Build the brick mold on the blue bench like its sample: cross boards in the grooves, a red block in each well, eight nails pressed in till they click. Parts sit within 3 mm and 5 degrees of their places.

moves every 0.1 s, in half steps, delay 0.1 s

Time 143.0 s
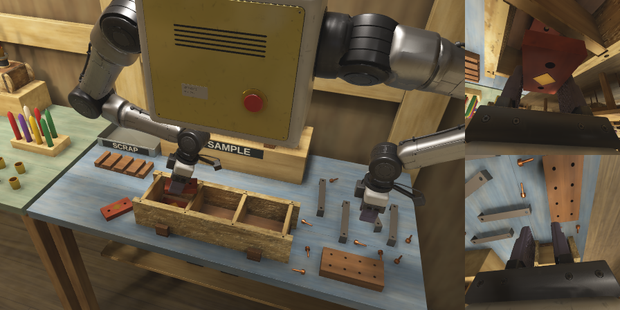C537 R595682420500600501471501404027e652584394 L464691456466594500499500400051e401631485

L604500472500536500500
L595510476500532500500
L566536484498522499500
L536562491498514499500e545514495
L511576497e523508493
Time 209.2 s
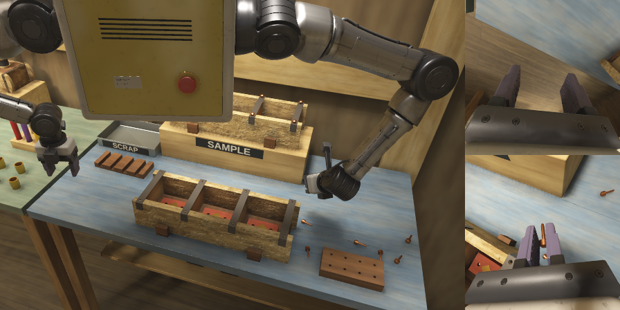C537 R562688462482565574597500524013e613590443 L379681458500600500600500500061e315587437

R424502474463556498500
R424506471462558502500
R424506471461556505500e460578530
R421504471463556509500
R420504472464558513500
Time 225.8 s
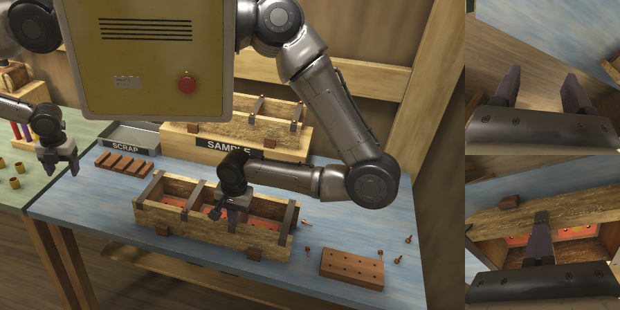C537 R505694426500600500405500530000e577627394 L379681458500600500600500500061e315587437

R500528500
R500522500
R500522500
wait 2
R502504499
R504486499500496500500
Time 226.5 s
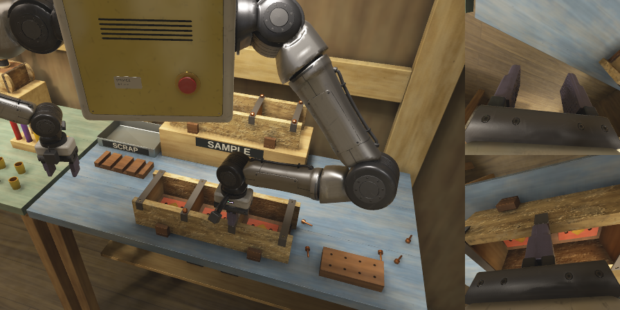C537 R505696426500600500405500530000e576628394 L379681458500600500600500500061e315588437

R524460497496484501500e538478519
R550446493491470502500e567460540
R580464491486452502500
R597490486482440500527
R607510486480434499500
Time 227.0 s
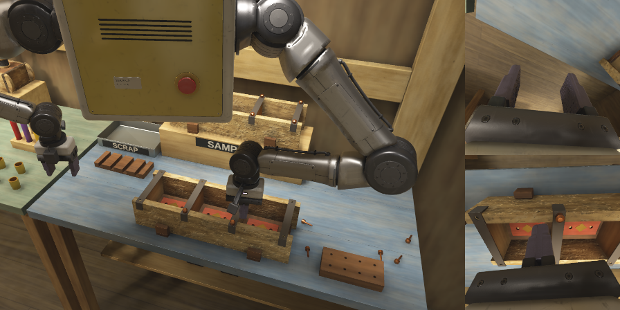C537 R515688425500600494400500508000e590620401 L378681458500600500600500500061e315587437

R610520486480434496500
R610524486481434493500
R610524486481434490500
R610524489482434489500
R611524490484434488500
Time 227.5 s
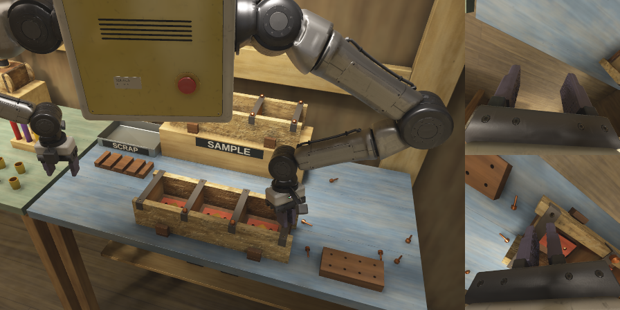C537 R545692421513597479414501449019e606604419 L379681458500600500600500500061e315587437

R612524492485432486500
R612524492488432484500
R612524492491434481500
R610522492493434480500
R609522494494434481500
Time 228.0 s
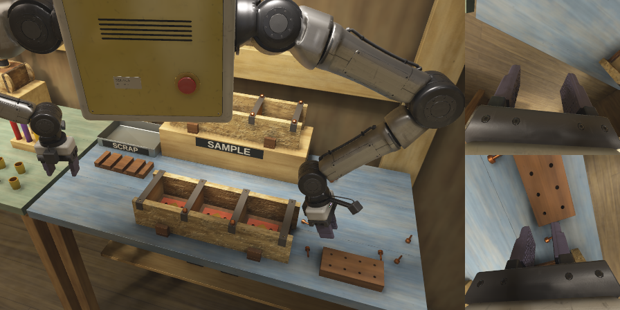C537 R575699419539591484461501408027e611595424 L379681458500600500600500500061e315587437

R608522496497434481500
R609522497500434479500
R608522496503434479500
R606524497506434479500
R601524497508436482500
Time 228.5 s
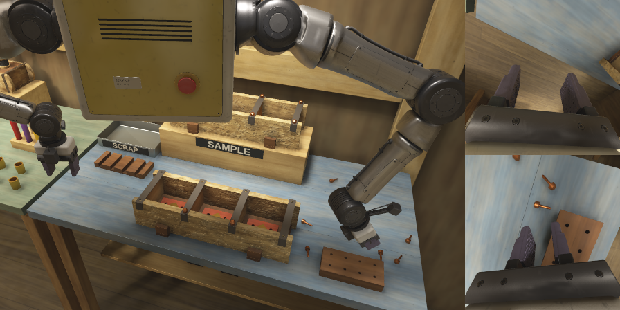C537 R605705418557581514523500403027e611594423 L378681458500600500600500500061e315587437

R588524497508442485500
R574524499508452488500
R547524499506468492500
R524518500503482497500
R508510501
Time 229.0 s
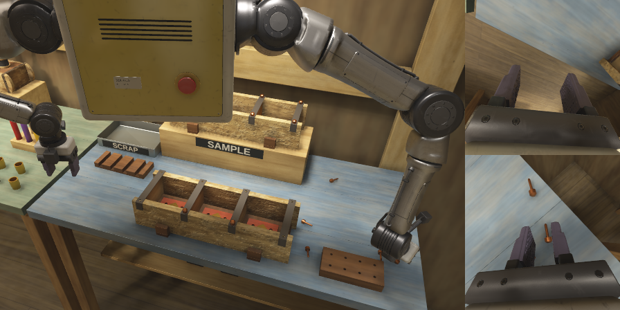C537 R627712417553571546566500425027e608600418 L379681458500600500600500500061e315587437

hold
R500500500
hold
R501502502502500499500
R500510500
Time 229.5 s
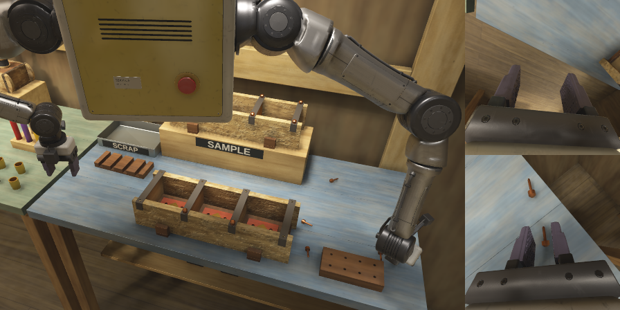C537 R628713417552571548568500427027e607602418 L379681458500600500600500500061e315587437

R498520501
R498532501
R498538501
R498532501
R498520501499500498473
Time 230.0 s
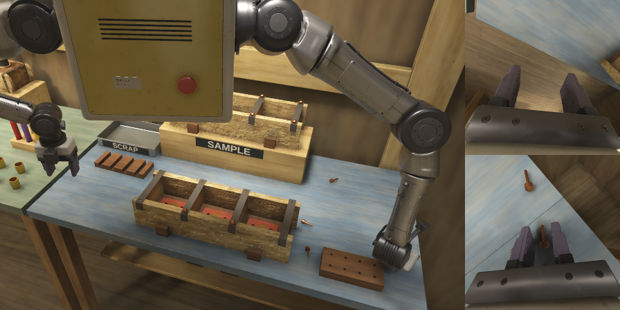C537 R628720417552571549568500427027e604608416 L378681458500600500600500500061e315587437

hold
R500502500500500500500
hold
hold
hold
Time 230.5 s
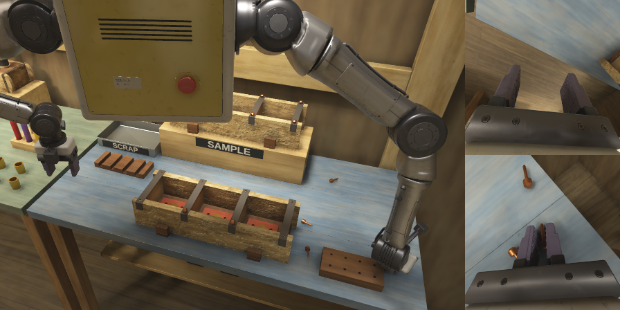C537 R628722417552571548568500427014e602610415 L379681458500600500600500500061e315587437

R500500500
R500486500
R497468500e519472515
R488446505497498503500
R472434514492496509500
R442442525483492517500
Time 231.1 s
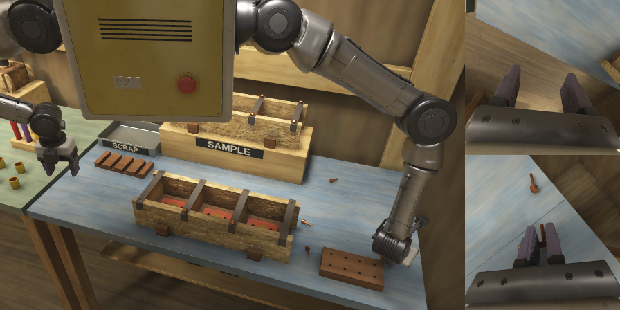C537 R626713418550572547569500427014e606604418 L378681458500600500600500500061e315587437

R413460537476488524500
R397472543471486528500
R392476544470486529500
R394476543467486529500
R392476544467486529500
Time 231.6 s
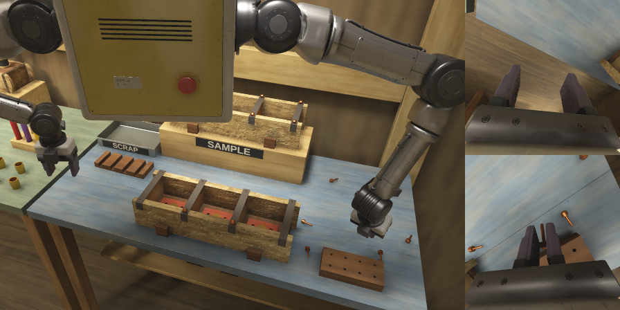C537 R602703428528591531576499435014e614586428 L379681458500600500600500500061e315587437

R392476544467486526500
R394474543467486526500
R394474543466486525500
R395472541466486525500
R392472541463486525500
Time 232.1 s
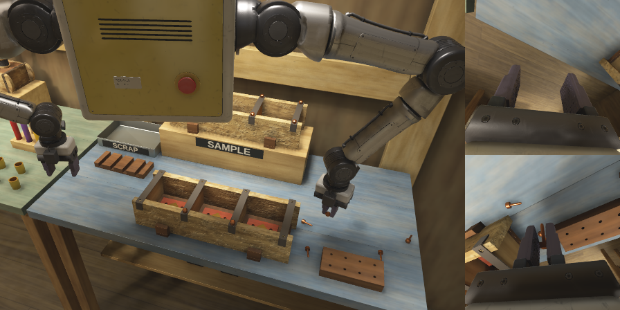C537 R573696439503600503584499446014e616581434 L379681458500600500600500500061e315587437

R394472540463486522500
R394470540463486522500
R397470537462488520500
R398468539461488519500
R397468537461486519500
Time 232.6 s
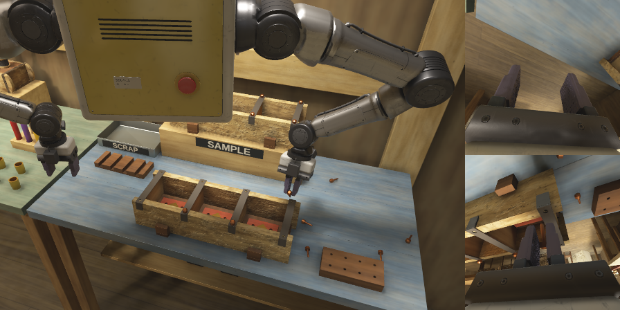C537 R545688450486594468590499457014e612592441 L379681458500600500600500500061e315587437

R397468537459486517500
R401470539462486515500
R414484536467488513500
R433502527473492508500e444560554
R459532514483496505500
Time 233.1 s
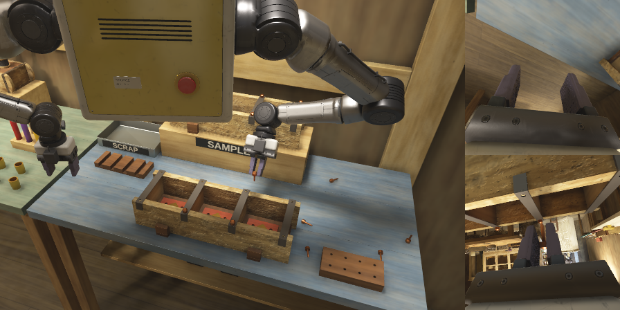C537 R520682460479575437595500469014e599615456 L378681458500600500600500500061e315587437

R484554506
R497552500498500501500
R500534500
R500516500
hold
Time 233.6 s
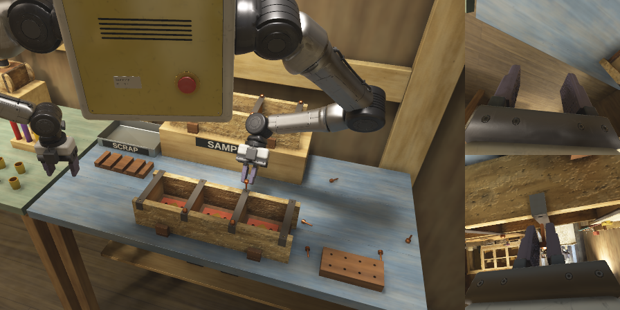C537 R516692462479571433595500470014e591623460 L379681458500600500600500500061e315587437

hold
hold
R501504502
R500510503
R500512503
R500512500
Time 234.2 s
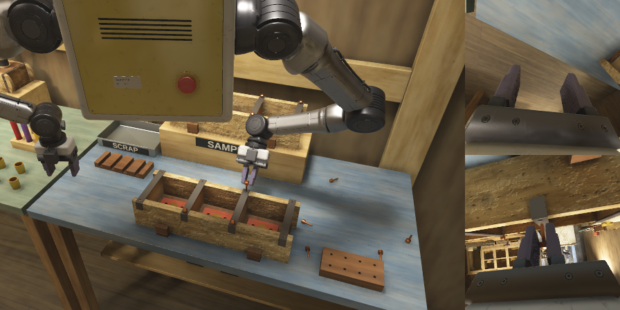C537 R516693462479571433595500470014e591624460 L379681458500600500600500500061e315587437

R500512500
R500512500
R500512500
R500510500
hold
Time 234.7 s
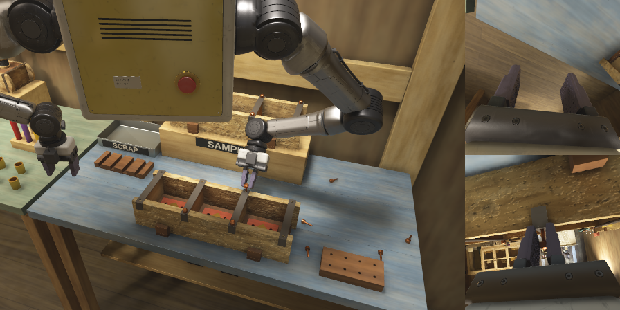C537 R516697462479571433595500470014e590625460 L378681458500600500600500500061e315587437

hold
hold
R500502500500500500510
hold
hold
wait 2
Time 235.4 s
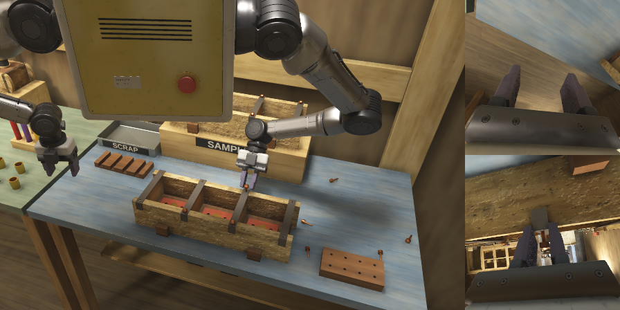C537 R516697462479571432595500470024e589625460 L379681458500600500600500500061e315587437

R501500502
R501492502
R500478500
R500468500506500498500
R499462498514500495500
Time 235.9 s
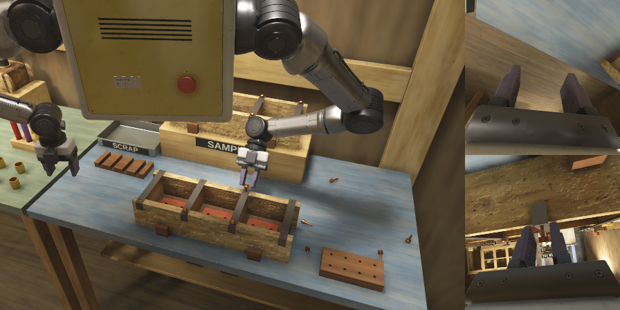C537 R516694462479571433595500470024e590624460 L379681458500600500600500500061e315587437

R499470496530500492477
R500486494546500486500
R499496493556500482500
R496496495561500481500
R497494497558500481500
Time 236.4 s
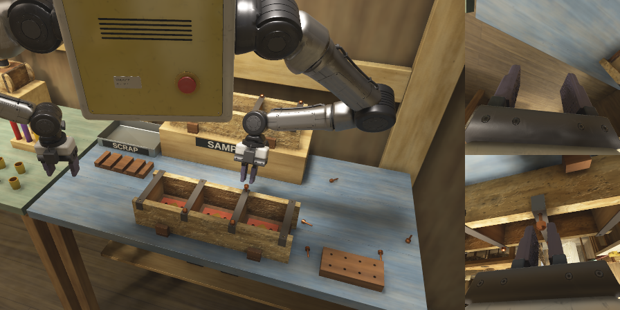C537 R516689461489593465595500470012e595620456 L379681458500600500600500500061e315587437

R499496498551500485500
R500504500538500488500
R500514500523500493500
R498520501
R500522500504500499500
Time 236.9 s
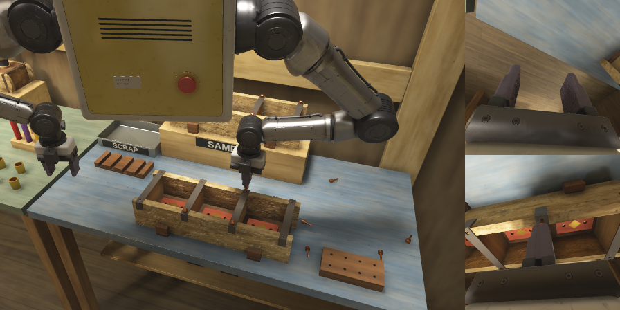C537 R516690460500600499595500470000e594623449 L378681458500600500600500500061e315587437

R501520502
R502520499
R502522499
R502524499
R502528499
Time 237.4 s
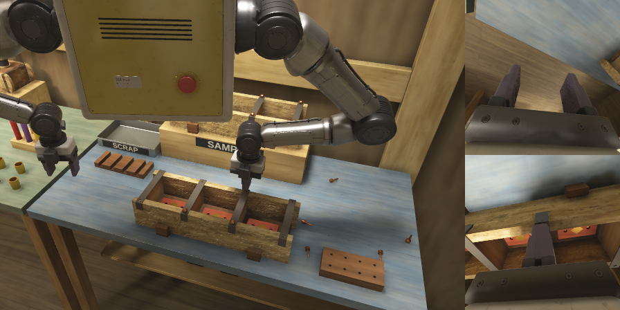C537 R516694461500600501595500470000e593625448 L379681458500600500600500500061e315587437

R500526497
R500522497
hold
hold
R500504497
R505488496499502498500
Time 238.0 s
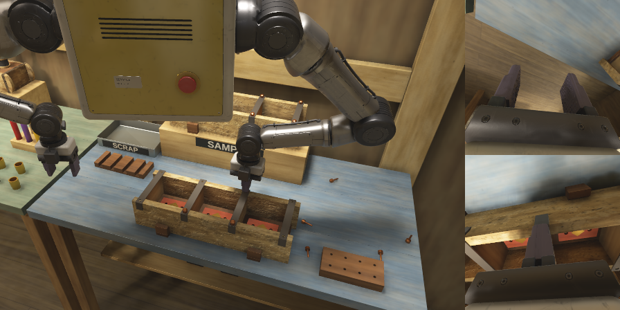C537 R516696461500600501595500470000e592625448 L379681458500600500600500500061e315587437

R519472494498518501500
R540464494500536500513
R557480490500554500500
R566500484500566500500
R569508485500572500500
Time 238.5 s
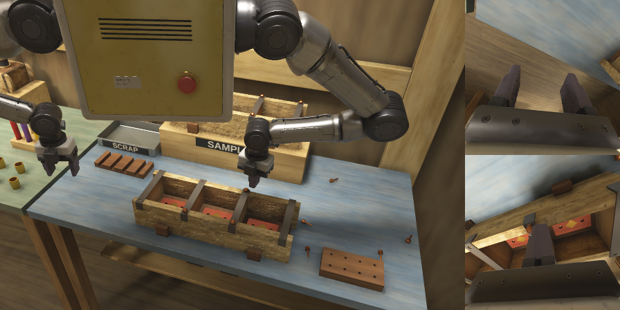C537 R523690459500600500585500447000e599618444 L379681458500600500600500500061e315587437

R572508485500572500500
R573508486500572500500
R573508486500572500500
R572508485500572500500
R572508485500572500500
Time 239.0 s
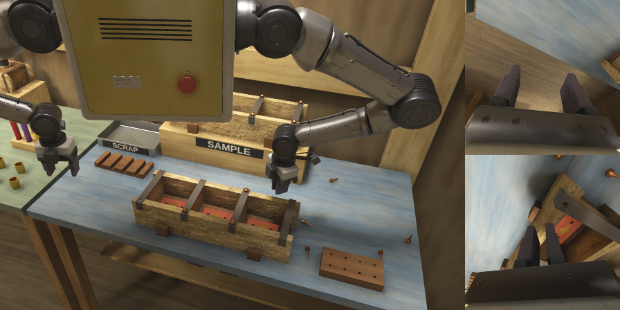C537 R542692455500600500533500406013e609602436 L379681458500600500600500500061e315587437

R572508485500572500500
R570508486500572500500
R569508485500570500500
R565514486500564500500
R550538491500548500500
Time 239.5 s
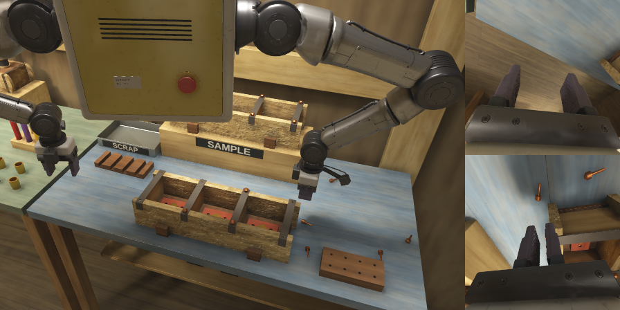C537 R562695451500600500467500406013e614588434 L379681458500600500600500500061e315587437

R530564495500532500500
R510582496500516500500
R502582499
R500562500
R500538500
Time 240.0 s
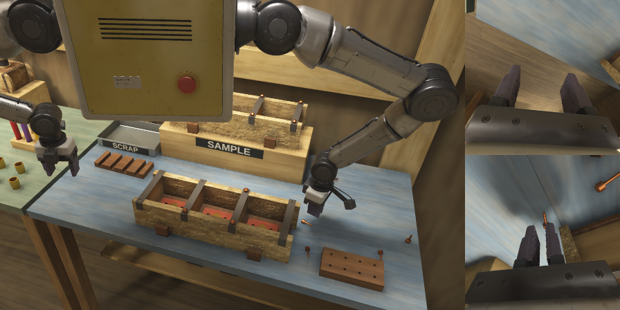C537 R569712449500600500443500418013e611597430 L378681458500600500600500500061e315587437

R501516502
hold
R500500500
hold
hold
hold
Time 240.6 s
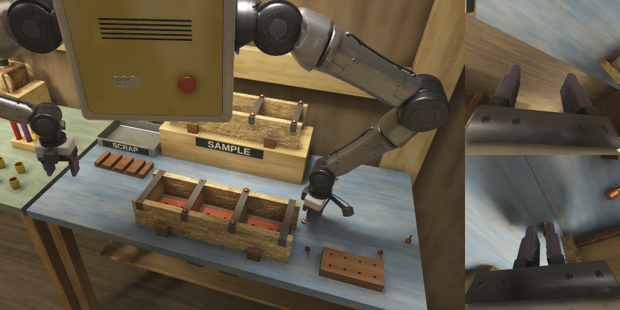C537 R569717449500600500444500417013e609601430 L379681458500600500600500500061e315587437

R500488500
R500478500
R503476497
R505480496500498500500
R506500492500494500500
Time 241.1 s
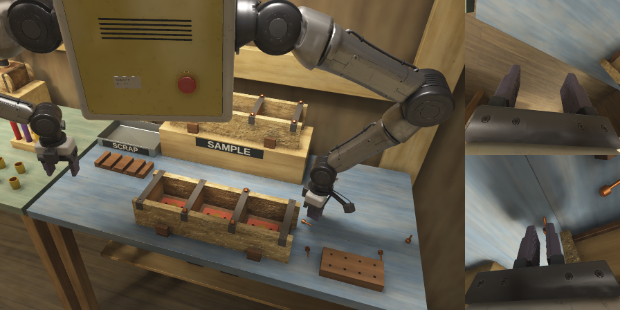C537 R570712449500600500444500417013e610598430 L379681458500600500600500500061e315587437

R508520491500492500500
R503526492500494500500
R502520496
hold
R500502500
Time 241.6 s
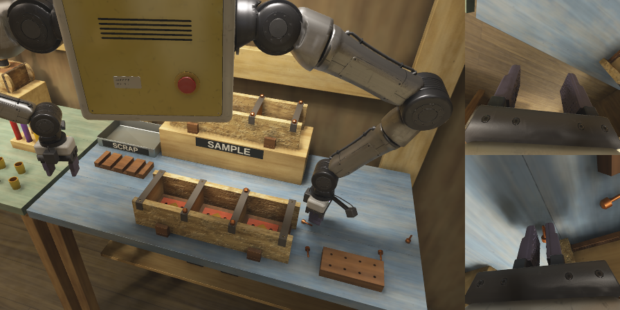C537 R571717447500600500448500415013e609600429 L378681458500600500600500500061e315587437

hold
hold
hold
R503510500
R503520500500502500500
R502532499
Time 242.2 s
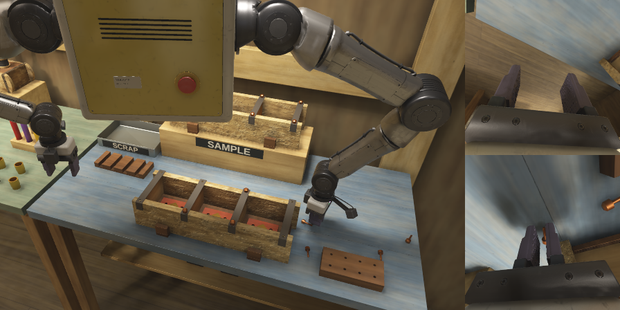C537 R571718447500600500447500415013e609601429 L379681458500600500600500500061e315587437

R502538499500502500500
R502530499
R500518500499500498487
R500510500
R500504500500500500500
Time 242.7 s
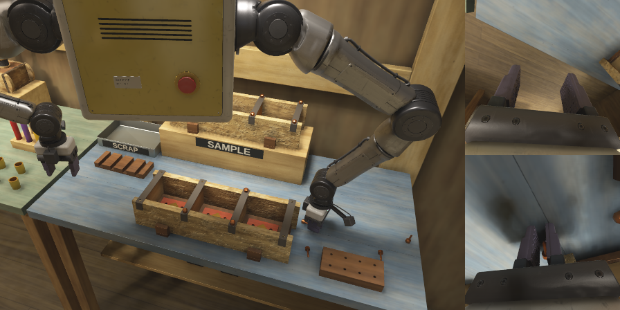C537 R571725447501600500446500416013e606607429 L379681458500600500600500500061e315587437

hold
hold
hold
R500496500
R500484500
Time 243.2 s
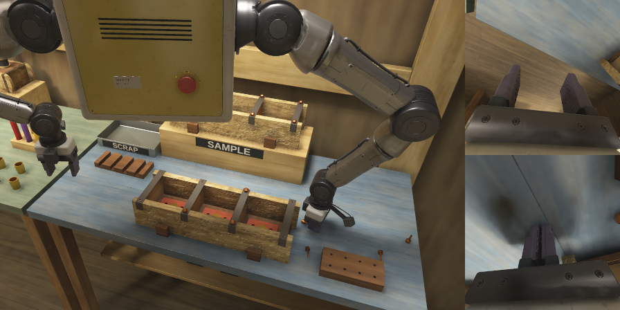C537 R571725447500600500446500416004e606608429 L379681458500600500600500500061e315587437

R501468502
R502452511500494500500
R503446524500484500500
R505470551500464500500
R507500574500446500500
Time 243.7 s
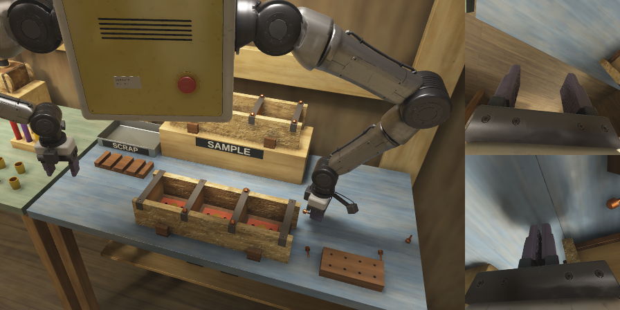C537 R572715451501600500454500411004e609600431 L379681458500600500600500500061e315587437

R507518590500436500500
R510522593500434500500
R510520584500438500500
R508518573500448500500
R505520549500464500500
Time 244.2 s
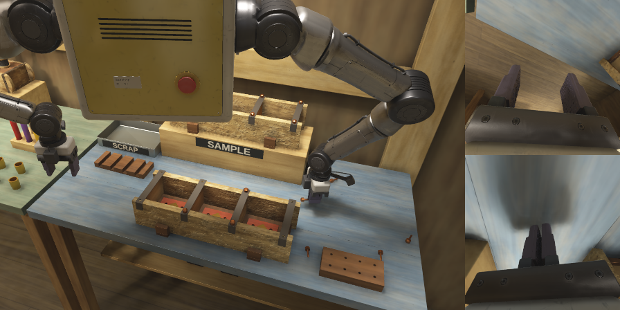C537 R574720474501600500509500400004e607604442 L379681458500600500600500500061e315587437

R502522527500478500500
R501522510
R500520503
R500514500
hold
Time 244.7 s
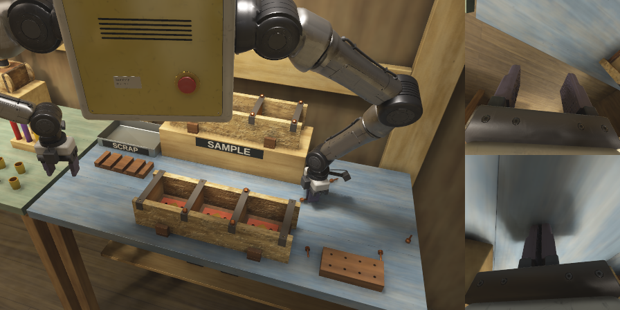C537 R575725479500600500523500403004e604610447 L379681458500600500600500500061e315587437

hold
R502500499500500500511
hold
hold
hold
R500496503
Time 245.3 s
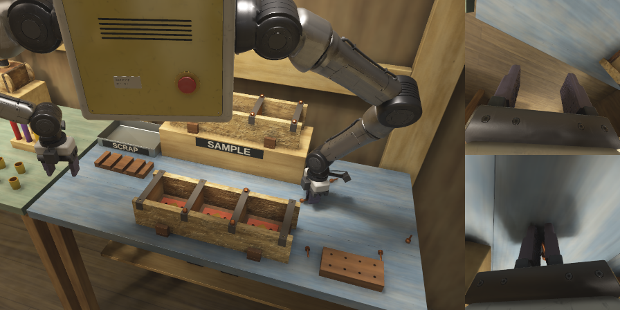C537 R575725479500600500523500403015e604610447 L379681458500600500600500500061e315587437

R498484501502500496500
R497470500504500486500
R490462495505500466500
R483460496510498448512
R479464497517498437500
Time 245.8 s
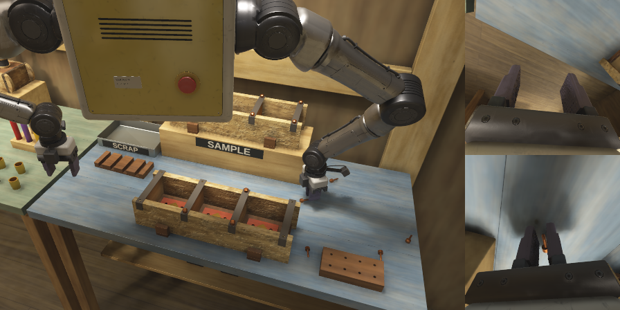C537 R574720479513599502523499403015e605609445 L379681458500600500600500500061e315587437

R480470496517500434500
R482480495514502440500
R485488498512500450500
R489498499509500465500e464542510
R493504498506500479500
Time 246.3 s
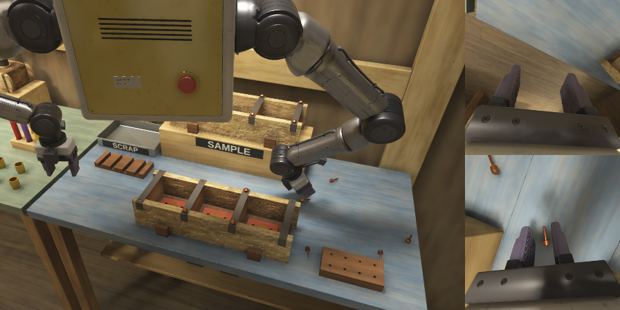C537 R569713478562577514523500403027e596622445 L378681458500600500600500500061e315587437

R497504500502500490500
hold
hold
hold
R500510500500500500500
